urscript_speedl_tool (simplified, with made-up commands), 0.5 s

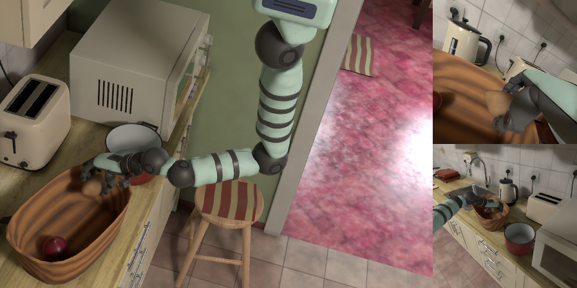R -145 1320 1219, -30 95 -1, -81 -25 53, 49, tips 15 14 124, 23 77 125, 5 78 125, -13 72 121, -33 72 110. Camera 1460, 10 67 74, 99 -15 0

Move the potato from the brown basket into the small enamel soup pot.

speedl(in_tool([-0.180, 0.061, -0.126, -0.12, -0.16, 0.04]), a=5)
rq_move(165)
set_thumb([0.003, 0.001, 0.000])
set_index([0.000, 0.000, 0.000])
set_middle([0.000, 0.000, 0.000])
set_ring([0.000, 0.000, 0.000])
set_little([0.000, 0.000, 0.000])
